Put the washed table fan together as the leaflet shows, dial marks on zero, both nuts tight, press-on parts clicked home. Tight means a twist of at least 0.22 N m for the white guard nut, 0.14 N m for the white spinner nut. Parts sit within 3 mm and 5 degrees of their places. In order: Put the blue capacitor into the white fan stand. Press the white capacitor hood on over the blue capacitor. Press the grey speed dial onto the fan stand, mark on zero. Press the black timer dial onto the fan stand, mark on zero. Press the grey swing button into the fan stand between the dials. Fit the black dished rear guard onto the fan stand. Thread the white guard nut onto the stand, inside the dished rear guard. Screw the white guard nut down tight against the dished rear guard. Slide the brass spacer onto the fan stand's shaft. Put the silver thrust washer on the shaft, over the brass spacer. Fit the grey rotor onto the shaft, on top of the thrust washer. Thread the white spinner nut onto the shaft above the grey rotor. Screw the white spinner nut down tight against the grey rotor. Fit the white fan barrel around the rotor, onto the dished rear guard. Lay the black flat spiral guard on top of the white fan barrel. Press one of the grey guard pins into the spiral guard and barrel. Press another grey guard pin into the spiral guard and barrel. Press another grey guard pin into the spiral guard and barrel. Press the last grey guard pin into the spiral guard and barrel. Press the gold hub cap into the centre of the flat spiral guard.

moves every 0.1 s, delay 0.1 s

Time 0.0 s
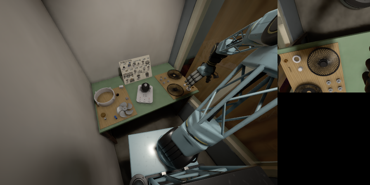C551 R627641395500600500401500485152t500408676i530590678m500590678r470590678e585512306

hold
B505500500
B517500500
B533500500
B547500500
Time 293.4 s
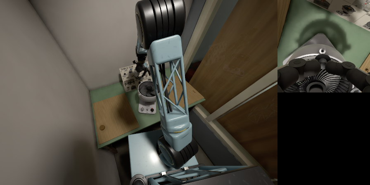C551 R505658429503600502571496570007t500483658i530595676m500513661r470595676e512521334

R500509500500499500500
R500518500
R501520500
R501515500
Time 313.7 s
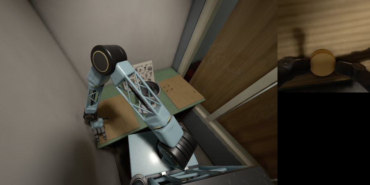C551 R410724326502600494525494403039t500466658i530609669m500529660r470606671e467555343

R500491500i500492505r500494503
R501478500i500492504
R503466501500501500500
R508452506500504500500r500497501
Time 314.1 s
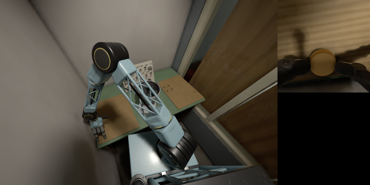C551 R411718326502600494525494403039t500466658i530599674m500529661r470600674e470553343

R514444510500507500500i500496501r500496502
R523442516500511500500
R532448522500515499500
R540457529500519499500
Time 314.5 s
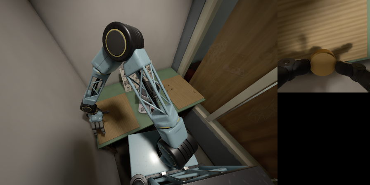C551 R417696331500600495513495401039t500466658i530595676m500529661r470596676e485537340

R546466533500522499500
R551473535500524499500
R552478536500524499500
R552480537500524500500
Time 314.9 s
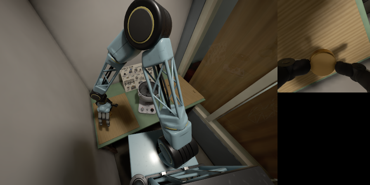C551 R436682345499600495482495402039t500466658i530594676m500529661r470596676e506524335

R552481537500525500500
R553480537500525499500
R552480537500525499500
R552481536500524499500
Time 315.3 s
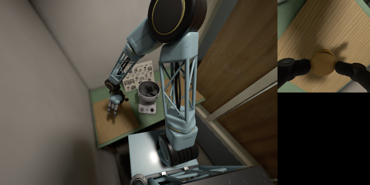C551 R458674360497600496449495414039t500466658i530594676m500529661r470596676e522516329

R552481536500524499500e523488481
R552481537500525499500
R551480537500525499500
R552480537500524499500
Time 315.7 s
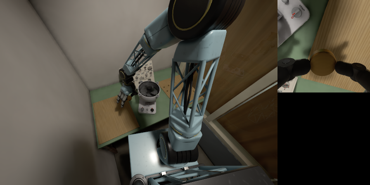C551 R479666375496600497422495437039t500466658i530594676m500529661r470596676e534511322

R552480536500524498500
R551481536501525498500
R551481537501525499500
R552481536500525499500
